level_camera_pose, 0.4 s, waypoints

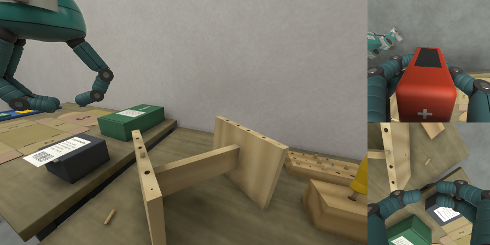R -168 52 185, 0 100 0, -85 0 -52, 19, tips 0 -19 129, 12 18 131, -12 18 131. L -527 -66 -33, -1 100 -2, -84 1 54, 35, tips 0 25 144, 12 -27 146, -12 -27 146. Base. Head 0 22. Camera 1068, 0 37 93, 100 0 0
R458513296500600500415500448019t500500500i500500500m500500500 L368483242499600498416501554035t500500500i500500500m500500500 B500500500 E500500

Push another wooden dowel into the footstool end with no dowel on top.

R455515298500600500415500448019m500501500 L368483242499600498416501554020t500456473i500538484m500540481
